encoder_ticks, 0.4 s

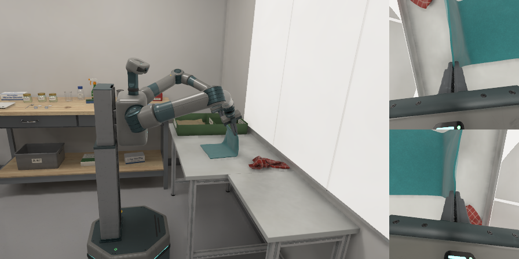R joints 114 19 -118 92 94 -47 -19, 733 -1 952, 39 28 -88, 91 -1 41, 3. L joints 118 38 -124 97 98 -49 -38, 732 207 951, 38 -20 -90, -92 0 -39, 3. Torso joints 610. Base. Camera 79 -1640 1536, 21 93 -31, 98 -20 4
3342,2261,709,3093,3123,1515,1827,3,3392,2484,636,3152,3166,1489,1621,3,610,0,0,2048

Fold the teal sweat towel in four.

3374,2286,660,3299,2859,1546,2122,0,3390,2564,637,3359,2907,1505,1853,1,610,0,0,2048
